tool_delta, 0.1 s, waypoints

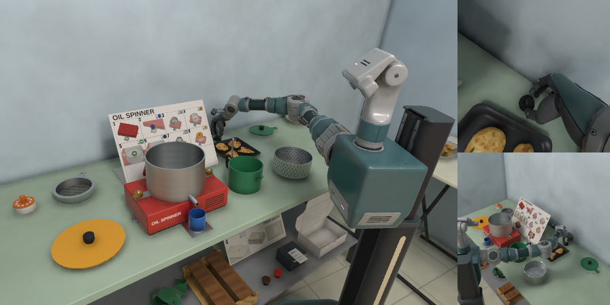R -21 676 1491, 0 100 -1, -57 0 82, 32, tips 15 23 124, 23 71 126, 6 70 125, -10 41 66, -22 39 60. Base. Camera 1488, 3 46 89, 100 -6 0

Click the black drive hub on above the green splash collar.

R500500506500500500501t500500500i500500500m500501500r500500500l501500500 B500500500
